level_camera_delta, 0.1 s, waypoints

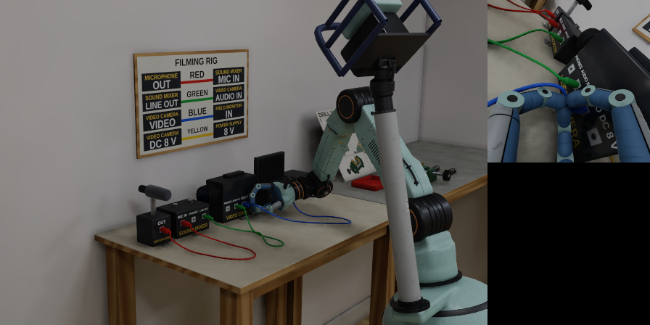R 23 559 1906, -90 20 -38, -41 -20 89, 5, tips 0 -12 132, 10 0 132, -10 -1 133. Base. Camera 603, 0 21 98, 100 0 0

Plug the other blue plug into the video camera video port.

R494501506500501500495t500507498i493500496m508502496 B501500500
